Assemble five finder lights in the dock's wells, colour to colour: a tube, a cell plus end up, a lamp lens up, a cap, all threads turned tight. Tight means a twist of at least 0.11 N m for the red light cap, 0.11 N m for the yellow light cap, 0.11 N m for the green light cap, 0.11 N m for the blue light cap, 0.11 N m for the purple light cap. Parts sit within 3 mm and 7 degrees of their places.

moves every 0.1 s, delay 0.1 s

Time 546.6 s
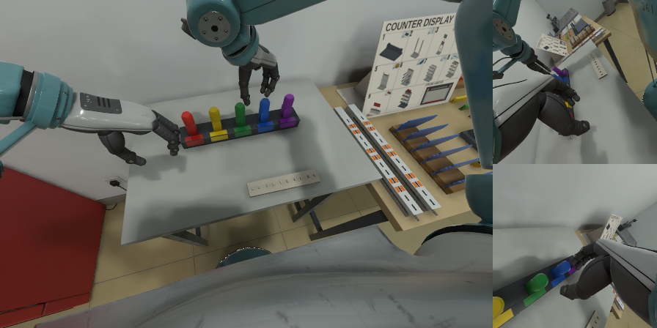C560 R517563341499600501564500577045t515516625i524577625m507577626e567497314 L458565298500600500412500452045t515483624i523423625m506423625e377518248

R551484483499468499500
R549485484500468499500
R544487485500469499500
R533491488500474499500
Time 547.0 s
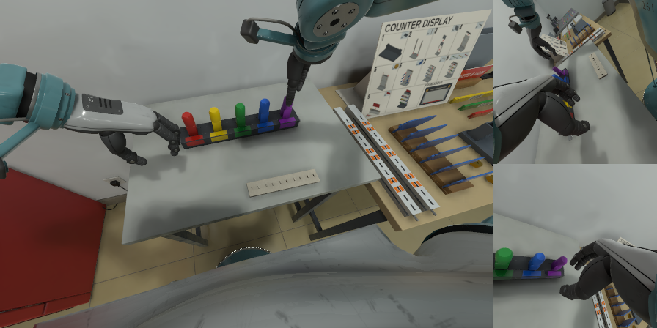C560 R534557335499600501529500596045t515516625i524577625m507577626e600498304 L458565298500600500412500452045t515483624i523423625m506423625e377518248

R521495493500480499500
R509497497499489500500
R503499499499496500500
hold
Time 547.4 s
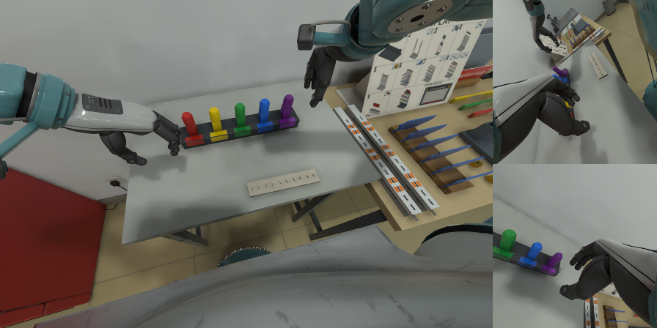C560 R540556333500600500510500600045t515516625i524577625m507577626e611503298 L458565298500600500412500452045t515483624i523423625m506423625e377518248

hold
hold
hold
hold
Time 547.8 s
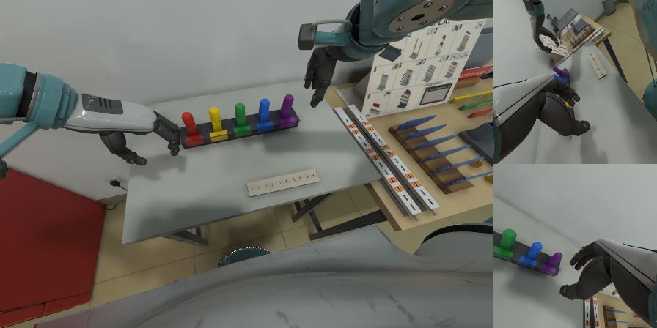C560 R540556333500600500510500599045t515516625i524577625m507577626e611503298 L458565298500600500412500452045t515483624i523423625m506423625e377518248

hold
hold
hold
hold
